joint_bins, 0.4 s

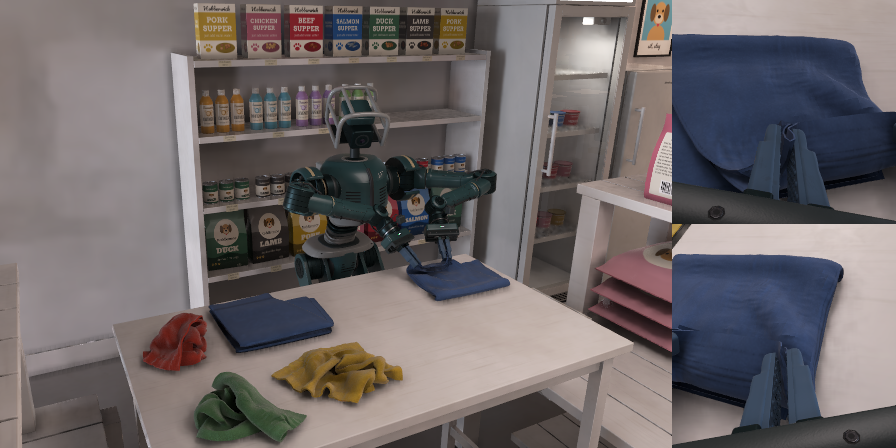R joints 105 32 -111 125 -142 63 -87, 487 -37 963, 74 27 -62, 34 -94 -1, 7. L joints 93 46 -99 128 -143 61 -105, 495 86 965, 73 -30 -61, -38 -92 0, 8. Torso joints 345. Base. Camera 1936 -1174 1723, -82 47 -33, 50 87 1

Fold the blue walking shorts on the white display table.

124 127 127 130 122 131 132 17 124 129 126 131 122 128 131 17 128 128 128 128
